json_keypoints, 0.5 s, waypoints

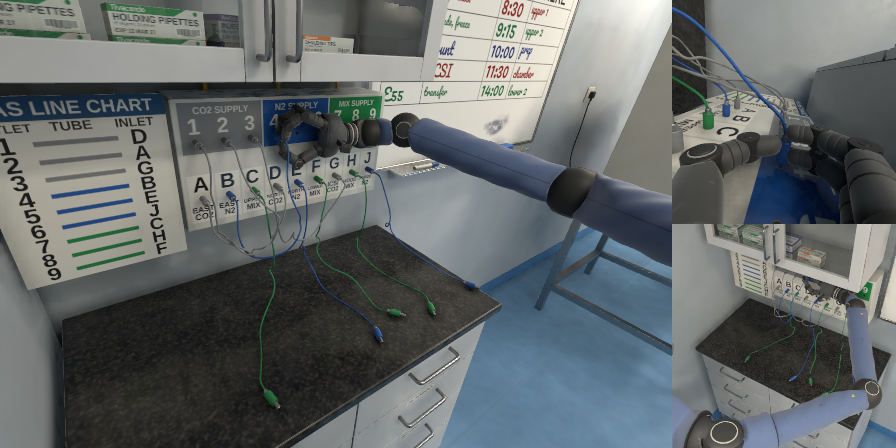R 1025 -163 429, 24 97 1, -11 2 99, 5, tips 0 -15 158, 15 11 160, -15 14 160. Base. Camera 367 320 644, 60 -64 -47, -70 -71 7
{"arm": {"points": [995.4, -278.9, 427.8, 1026.0, -162.8, 416.7, 1023.2, -162.3, 441.2], "thumb": [0.0, -14.6, 158.3], "index": [15.2, 11.3, 160.1], "middle": [-15.2, 13.8, 160.5]}, "base": [0.0, 0.0, 0.000]}

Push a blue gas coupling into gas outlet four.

{"arm": {"points": [998.0, -279.8, 427.9, 1028.2, -163.6, 419.1, 1025.9, -163.2, 438.9], "thumb": [0.0, 3.3, 146.3], "index": [15.2, -4.6, 151.2], "middle": [-15.2, -3.0, 151.5]}}
